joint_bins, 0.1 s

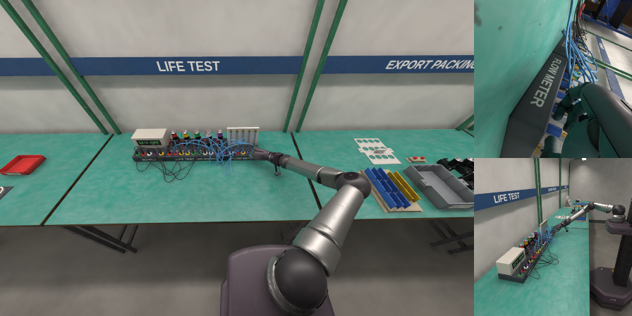R joints 47 90 57 74 -139 -29 -28, 742 16 55, 93 18 -32, -19 98 2, 12, tips 17 28 107, 18 66 108, 7 44 70, -10 41 62, -22 40 56. Torso joints 698. Base. Camera 22 150 782, 67 -2 -74, -3 -100 0

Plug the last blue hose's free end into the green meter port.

128 127 128 129 128 129 128 31 128 128 128 128 128 128 128 128 129 128 128 129 128 128 128 128 128 128 128
